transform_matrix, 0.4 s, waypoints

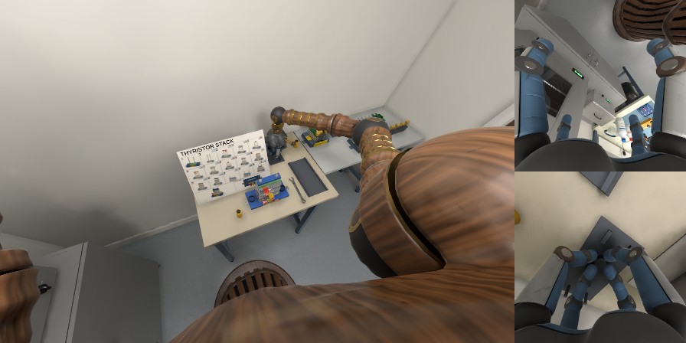R 730 -399 25, 0 0 -100, 19 98 0, 23, tips 0 -21 179, 21 0 179, 0 21 179, -21 0 179. L 128 526 514, 0 0 -100, 0 -100 0, 195, tips 0 110 179, 110 0 179, 0 -110 179, -110 0 179. Base. Head -22 55. Camera 104 -28 849, 53 -22 -82, -38 -93 0
right matrix: -0.982 0.190 -0.003 0.730 0.190 0.982 -0.004 -0.399 0.003 -0.005 -1.000 0.025; gripper: 0.023; thumb: 0.000 -0.021 0.179; index: 0.021 0.000 0.179; middle: 0.000 0.021 0.179; ring: -0.021 0.000 0.179
left matrix: 1.000 0.000 -0.002 0.128 0.000 -1.000 -0.001 0.526 -0.002 0.001 -1.000 0.514; gripper: 0.195; thumb: 0.000 0.110 0.179; index: 0.110 0.000 0.179; middle: 0.000 -0.110 0.179; ring: -0.110 0.000 0.179
base: 0.000 0.000 0.000
head: -0.385 0.958

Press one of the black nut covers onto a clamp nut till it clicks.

right matrix: -0.982 0.190 -0.003 0.729 0.190 0.982 -0.004 -0.399 0.003 -0.005 -1.000 0.025; gripper: 0.003; thumb: 0.000 -0.014 0.177; index: 0.014 0.000 0.175; middle: -0.001 0.011 0.175; ring: -0.013 0.000 0.176
left matrix: 1.000 0.000 -0.001 0.127 0.000 -1.000 -0.001 0.526 -0.001 0.001 -1.000 0.514
base: 0.000 0.000 -0.001
head: -0.383 0.959
